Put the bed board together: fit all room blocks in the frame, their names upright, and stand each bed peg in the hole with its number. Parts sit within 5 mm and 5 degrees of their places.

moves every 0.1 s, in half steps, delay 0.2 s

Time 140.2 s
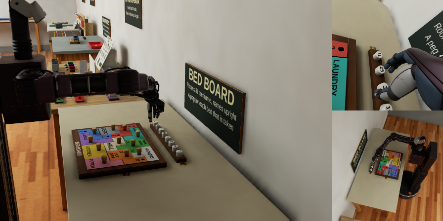C518 R491637642498600500543501590045t513511605i520568605m505568605r491534556l482533550e467576560

R506528510
R502514502
R500504500500500498500
hold
hold
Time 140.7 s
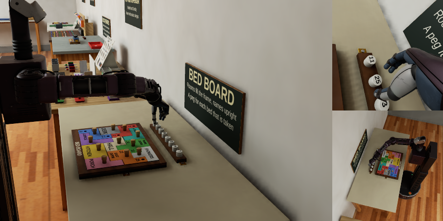C518 R494643648498600500552501586045t513511605i520568605m505568605r491534556l482533550e465580566

R498498500
R498500500t500505499i500495500m500496500
R494512501
R489528502t500505500i500495500m500496500
R489534502t500502500i500499500m500499500
R494530501t500507500i500497500m500497500r500500498l500500499
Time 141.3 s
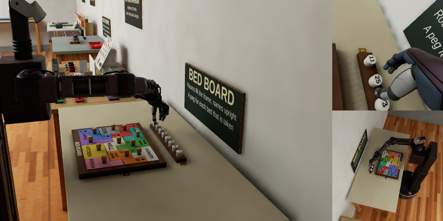C518 R494645648499600500552501586037t513515604i520564605m505564605r491534556l482533550e464582566

R496520499t500502500i500499500m500499500r500500499
Rt500508498i500495499m500496499r500500498l500500498
Rt499498500i500501500m500500501r500500501l501500500
Rm500500501
hold
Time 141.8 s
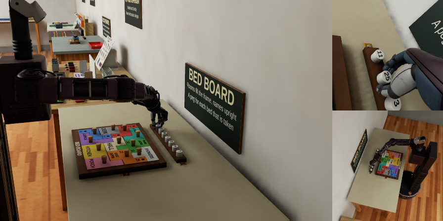C518 R493650648499600500552501586027t513521603i520560605m505561604r491534554l482533549e464584567

hold
Rt501507500i499497500m498496500
Rt501508501i499497501m498495500
Rt501508500i500497500m498494499
Rt501509500i500496501m499494499
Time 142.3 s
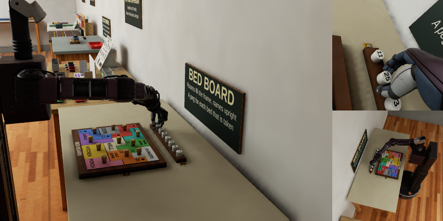C518 R493650648499600500552501586027t513521604i519561605m504560606r491534556l482533550e464584567

Rt501510499i500496500m499494498
Rt501512498i500496500m500494498
Rt500515496i499494499
Rt499515496
Rt498515496
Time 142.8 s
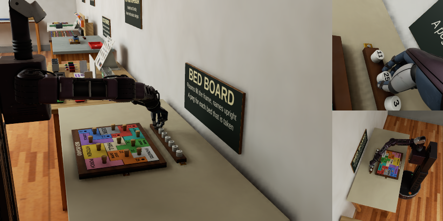C518 R493650648499600500552501586018t514527605i519559606m502557605r491534556l482533550e464584567

hold
Rt498515495
hold
hold
hold
